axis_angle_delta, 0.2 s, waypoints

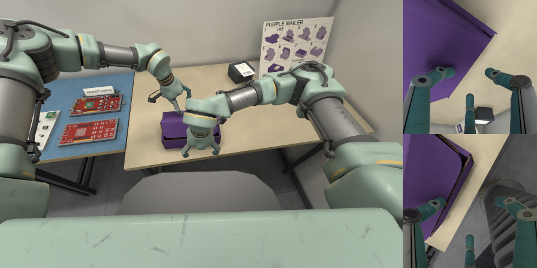R 366 -4 119, 16 1 -99, -99 -6 -16, 103, tips 0 -58 146, 52 30 146, -52 30 146. L 579 79 127, 14 -21 -97, 46 88 -13, 64, tips 0 40 147, 35 -20 146, -34 -20 147. Base. Head -2 57. Camera 96 -2 631, 53 -2 -84, -3 -100 0

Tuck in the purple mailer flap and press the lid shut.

right position: 0.2 0.0 -0.2; rotation: -0.04 -0.99 0.14 0.4; gripper: 10.8; thumb: 0.0 -0.7 0.0; index: 0.0 0.0 0.0; middle: 0.0 0.0 0.0
left position: -0.1 0.0 -0.1; rotation: -0.86 -0.41 0.31 0.1; gripper: 6.5; thumb: 0.0 0.1 0.0; index: 0.0 -0.1 0.0; middle: 0.0 0.0 0.0
